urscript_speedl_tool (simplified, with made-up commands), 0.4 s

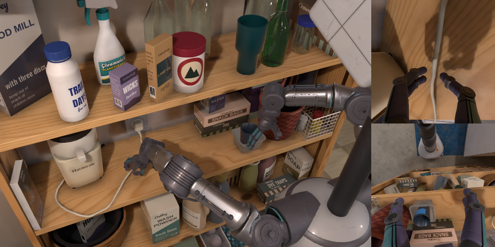R 244 743 753, 0 100 0, -92 0 -39, 83, tips 0 -50 96, 8 49 97, -8 49 97. L -179 900 769, -47 85 24, 76 53 -38, 19, tips 0 16 96, 8 -14 97, -8 -14 96. Camera 927, 0 67 75, 100 0 0

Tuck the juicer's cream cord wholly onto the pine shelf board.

right: speedl(in_tool([0.001, 0.000, 0.000, 0.00, 0.00, 0.00]), a=5)
right: rq_move(0)
right: set_thumb([0.000, 0.000, 0.000])
right: set_index([0.000, 0.000, 0.000])
right: set_middle([0.000, 0.000, 0.000])
left: speedl(in_tool([-0.001, -0.004, -0.007, 0.01, 0.03, 0.01]), a=5)
left: rq_move(230)
left: set_thumb([0.000, -0.013, 0.000])
left: set_index([0.000, 0.015, 0.002])
left: set_middle([0.000, 0.011, 0.000])
